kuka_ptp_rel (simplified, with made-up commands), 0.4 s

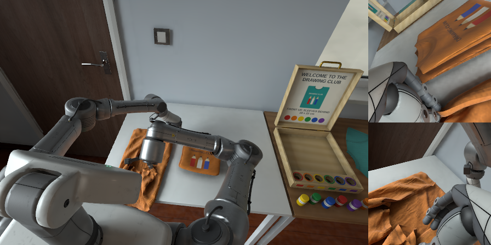R joints 65 34 -56 127 -136 100 -107, 463 11 118, -1 0 -100, 95 30 -1, 30, tips 15 27 134, 25 74 135, 6 74 135, -11 75 132. L joints 83 25 -87 64 114 -45 -39, 731 -42 22, 0 3 -100, -14 99 3, 0, tips 17 -41 135, 26 -54 136, 9 -54 137, -12 -52 132. Torso joints 633. Base. Camera -32 -180 863, 71 8 -70, 14 -99 4

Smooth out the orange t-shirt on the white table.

R: PTP_REL {A1 0.05, A2 -0.01, A3 0.04, A4 -0.01, A5 0.06, A6 0.04, A7 0.00}
L: PTP_REL {A1 1.93, A2 2.45, A3 -0.30, A4 2.45, A5 1.25, A6 -0.83, A7 0.41}
